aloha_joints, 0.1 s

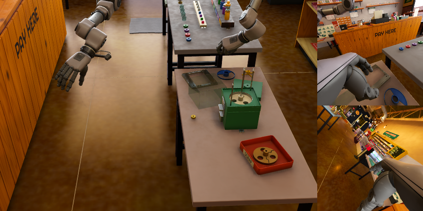R joints 25 6 67 156 37 -161, 685 -274 284, 31 -29 -90, 92 -15 37, 96, tips 15 -12 123, 26 105 124, 5 106 125, -16 106 122, -40 102 103. L joints -39 40 110 80 -77 -70, 91 314 201, -43 -12 -89, -22 98 -2, 47, tips 15 -16 124, 23 -78 125, 5 -77 125, -11 -40 66, -27 -38 59. Torso joints 672. Base. Camera 1970 385 1179, -79 -18 -58, -22 98 -1
[-0.676, 0.706, 1.924, 1.399, -1.338, -1.217, 0.49, 0.015, -0.016, 0.124, 0.023, -0.078, 0.125, 0.005, -0.077, 0.125, -0.011, -0.040, 0.066, -0.027, -0.038, 0.059, 0.435, 0.097, 1.164, 2.723, 0.645, -2.808, 1.00, 0.015, -0.012, 0.123, 0.026, 0.105, 0.124, 0.005, 0.106, 0.125, -0.016, 0.106, 0.122, -0.040, 0.102, 0.103, 0.672, 0.000, 0.000, 0.000]

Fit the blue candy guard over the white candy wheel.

[-0.669, 0.572, 1.835, 1.240, -1.448, -1.425, 0.49, 0.015, -0.015, 0.124, 0.023, -0.078, 0.125, 0.005, -0.077, 0.125, -0.011, -0.040, 0.065, -0.027, -0.038, 0.059, 0.435, 0.098, 1.165, 2.723, 0.645, -2.808, 1.00, 0.015, -0.012, 0.123, 0.026, 0.105, 0.124, 0.005, 0.106, 0.125, -0.016, 0.106, 0.122, -0.040, 0.102, 0.103, 0.672, 0.000, 0.000, 0.000]
